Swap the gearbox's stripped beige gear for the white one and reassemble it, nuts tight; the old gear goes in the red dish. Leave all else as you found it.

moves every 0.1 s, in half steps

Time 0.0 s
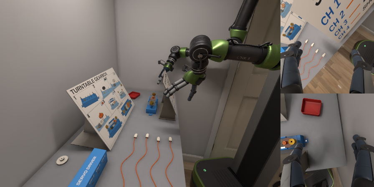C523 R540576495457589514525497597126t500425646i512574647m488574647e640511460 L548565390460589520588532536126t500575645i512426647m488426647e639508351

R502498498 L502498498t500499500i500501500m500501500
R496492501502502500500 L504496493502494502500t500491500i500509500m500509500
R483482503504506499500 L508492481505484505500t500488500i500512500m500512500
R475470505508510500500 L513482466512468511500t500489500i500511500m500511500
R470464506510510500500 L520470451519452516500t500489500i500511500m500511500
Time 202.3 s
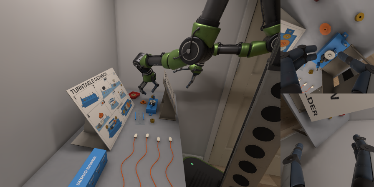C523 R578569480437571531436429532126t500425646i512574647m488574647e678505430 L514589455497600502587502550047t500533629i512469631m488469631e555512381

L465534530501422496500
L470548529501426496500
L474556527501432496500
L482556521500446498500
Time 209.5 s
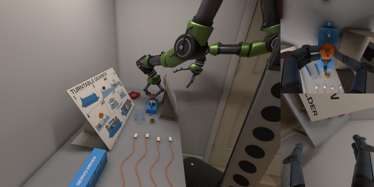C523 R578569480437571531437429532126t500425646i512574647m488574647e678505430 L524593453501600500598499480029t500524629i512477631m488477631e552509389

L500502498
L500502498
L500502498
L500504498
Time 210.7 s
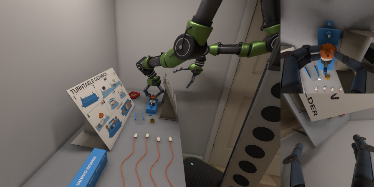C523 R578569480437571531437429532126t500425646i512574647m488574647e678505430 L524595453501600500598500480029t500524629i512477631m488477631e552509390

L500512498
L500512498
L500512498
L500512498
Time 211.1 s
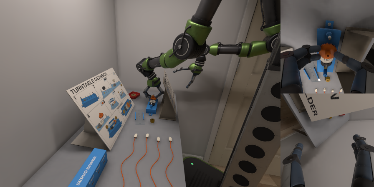C523 R578569480437571531437429532126t500425646i512574647m488574647e678505430 L524597453501600500598499480029t500524629i512477631m488477631e551509391

L500510498
hold
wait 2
Lt500495498i500504498m500504498
Lt500500499i500501500m500501500
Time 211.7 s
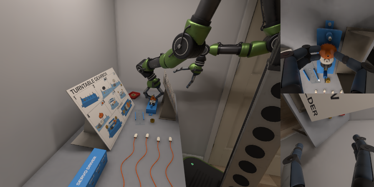C523 R578569480437571531437429532126t500425646i512574647m488574647e678505430 L524599453501600500598500480030t500524629i512477631m488477631e551508392

Lt500502500i500498500m500498500
L502500498t500503500i500497500m500497500
L502500498t500504500i500495500m500495500
Lt500508501i500492500m500492500
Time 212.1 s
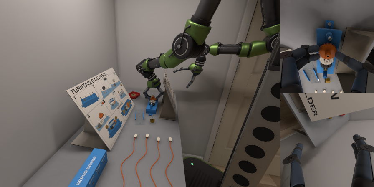C523 R578569480437571531437429532126t500425646i512574647m488574647e678505430 L524599453501600500598499480036t500527629i512474631m488474631e551508392

hold
Li500496500
hold
hold
L500494498
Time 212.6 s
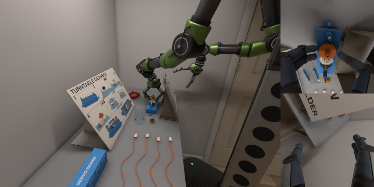C523 R578569480437571531437429532126t500425646i512574647m488574647e678505430 L524599453501600500598499480047t500533630i512469631m488469631e551508392

L500486498
L500470498
L500450498
L500438498
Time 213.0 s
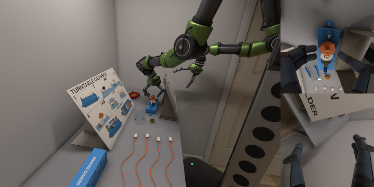C523 R578569480437571531437429532126t500425646i512574647m488574647e678505430 L524593453500600500598500480047t500533630i512469631m488468631e552509390

L502438498
L502452498
hold
hold
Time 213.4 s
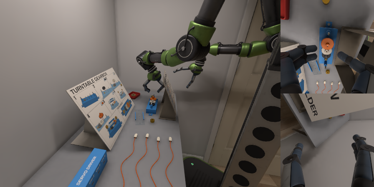C523 R578569480437571531437429532126t500425646i512574647m488574647e678505430 L524586453500600500598500480047t500533630i512469631m488468631e554510387

L500498498
hold
hold
Lt500502502i500498502m500498502
Lt500511510i500489509m500489509
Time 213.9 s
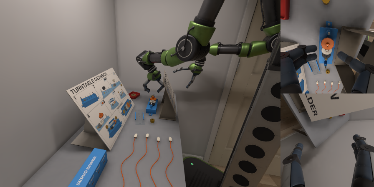C523 R578569480437571531437429532126t500425646i512574647m488574647e678505430 L524586453501600500598499480048t500533630i512468631m488468631e554510387

Lt500526516i500474516m500474516
Lt500535514i500468514m500468514
Lt500530507i500473507m500473507
Lt500517501
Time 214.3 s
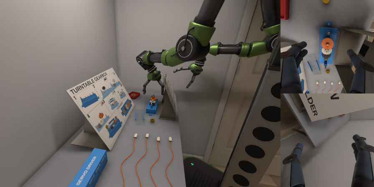C523 R578569480437571531437429532126t500425646i512574647m488574647e678505430 L524586453501600500598499480115t500568647i512436647m488435648e554510388

Lt500508499i500490499m500491499
Lt500503499
hold
L500504498t500492500i500510500m500509500
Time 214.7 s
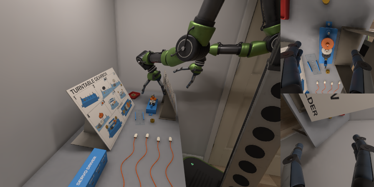C523 R578569480437571531437429532126t500425646i512574647m488574647e678505430 L524586453501600500598500480126t500575646i512426646m488427647e554510388

L501512496498498502500t500488500i500513500m500512500
L498518489496494501500t500489500i500512500m500511500
L496522479491484502500t500490499i500511499m500510499
L492516460487472504500t500489500i500512500m500511500
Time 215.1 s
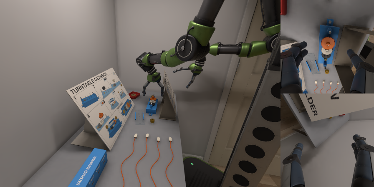C523 R578569480437571531437429532126t500425646i512574647m488574647e678505430 L523589452500600498599500483105t500562646i512440647m488440647e553510388

L488508436481460504500t500489500i500512500m500511500
L481494411483454505500t500488500i500513500m500512500
L475484389489454506500t500489500i500512500m500512500
L469482378499464504500t500489500i500505500m500510500
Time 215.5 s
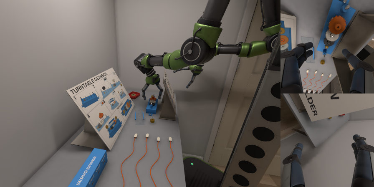C523 R578569480437571531437429532126t500425646i512574647m488574647e679505430 L519588436499599488599502511073t500547646i512457646m488456647e557512380

L463486380510478502500t500495500i500505500m500505500
L455498397516494501500t500496500m500503500
L449514418518506500500t500497500i500505500m500503500
L442532442516514499500t500498500i500501500m500501500
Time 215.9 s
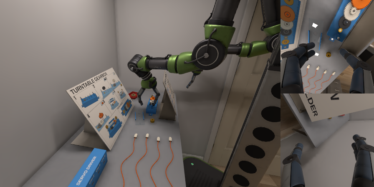C523 R578569479437571531437429531126t500425646i512574647m488574647e678505430 L512589419500600498599501515064t500541646i512461647m488460647e563514369

L436548463510518500500
L441556480506516501500
L451556492500512500500
L468548498
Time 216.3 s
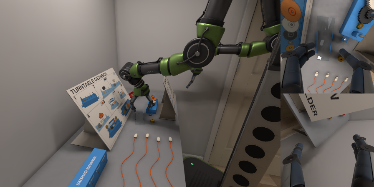C523 R578569480437571531436429532126t500425646i512574647m488574647e678505430 L502598416501600501600499507064t500541646i512460646m488460647e556513373

L482536500498504502500
L494524499498502502500
hold
hold
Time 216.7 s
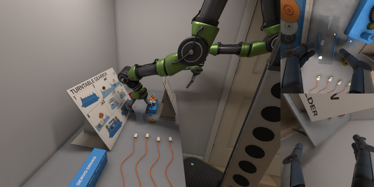C523 R578569480437571531436429531126t500425646i512574647m488574647e678505430 L500602416500600500600500505064t500541646i512460646m488460647e551512375

hold
hold
L500514500
L500528502
L502534502
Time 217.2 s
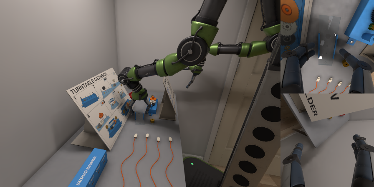C523 R578569480437571531436429532126t500425646i512574647m488574647e678505430 L500604416500600500600500505064t500541646i512460646m488460647e550511376

L502526500
hold
hold
L502500498
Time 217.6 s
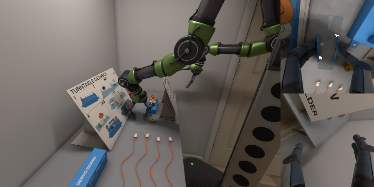C523 R578569480437571531436429532126t500425646i512574647m488574647e678505430 L500608416500600500600500505064t500541646i512460646m488460647e548511377

hold
L502500498
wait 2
Lt500492500i500508500m500508500
Lt500488500i500512500m500512500
Lt500488500i500512500m500512500
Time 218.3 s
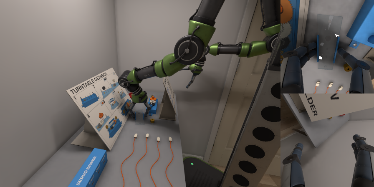C523 R578569480437571531436429532126t500425646i512574647m488574647e678505430 L500608416500600500600500505053t500535646i512466647m488466647e548511377

Lt500498500i500502500m500502500
Lt500494498i500503499m500503499
Lt500489497i500507498m500507498
Lt500487497i500510498m500510498
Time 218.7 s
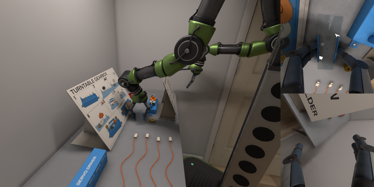C523 R578569480437571531436429532126t500425646i512574647m488574647e678505430 L500608416500600500600500505048t500532645i512467647m488467647e548511377

Lt500487497i500512498m500512498
Lt500487497
L500494498
L500490498
L502488498
L502490500
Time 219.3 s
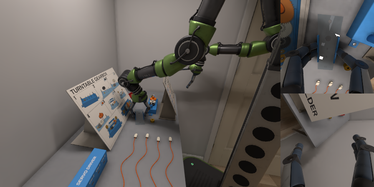C523 R578569480437571531436429532126t500425646i512574647m488574647e678505430 L500607416500600500600500505047t500532645i512468647m488468647e549511377

L502492500
hold
hold
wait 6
L500480500
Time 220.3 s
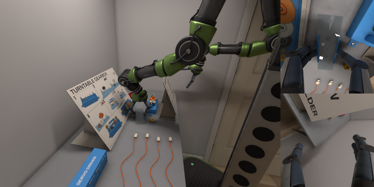C523 R578569480437571531436429532126t500425646i512574647m488574647e678505430 L500606416500600500600500505047t500532645i512468647m488468647e549511377

L501462504500502502500
L499442516499504504500
L500434529499506504500
L503430545499506506500
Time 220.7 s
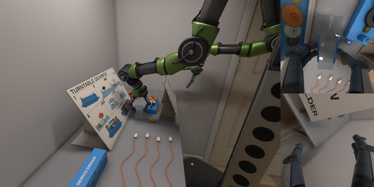C523 R578569479437571531436429532126t500425646i512574647m488574647e678505430 L500598418498600499600502504047t500532645i512468647m488468647e552512376

L507432558498506508500
L516440571498506510500
L527448577500508508500
L540458577501508506500
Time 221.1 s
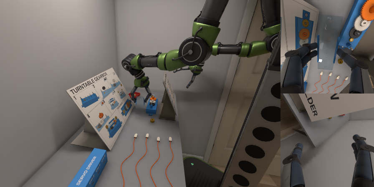C523 R578569480437571531436429532126t500425646i512574647m488574647e678505430 L502588430493600499600507500047t500532645i512468647m488468647e554512378

L551468571502510502500
L563478564500512498500
L571488555501516494500
L573500543502520490500
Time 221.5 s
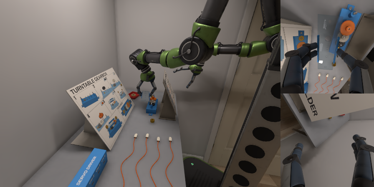C523 R578569480437571531437429532126t500425646i512574647m488574647e678505430 L510584440492600499600507494047t500532645i512468647m488468647e555512380

L569510532502522488500
L555518519500520490500
L539520510500516492500
L522518502
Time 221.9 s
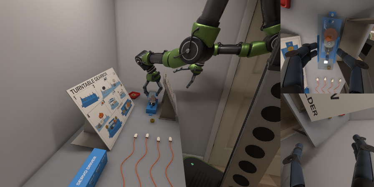C523 R578569480437571531436429532126t500425646i512574647m488574647e678505430 L521586446498600500598501481047t500532645i512468647m488468647e556511382

L511516498
L504510499
hold
hold
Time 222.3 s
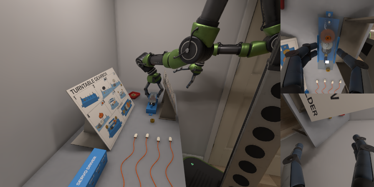C523 R578569480437571531437429532126t500425646i512574647m488574647e678505430 L523588446500600500598500480047t500532645i512468647m488468647e556511383

hold
L500498498
hold
L499498496
L499500496
hold
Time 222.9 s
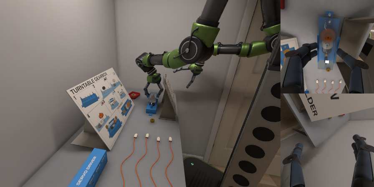C523 R578569480437571531437429532126t500425646i512574647m488574647e678505430 L522588446500600500598500480047t500532645i512468647m488468647e556511383

L500502498
L500502498
L502504498
hold
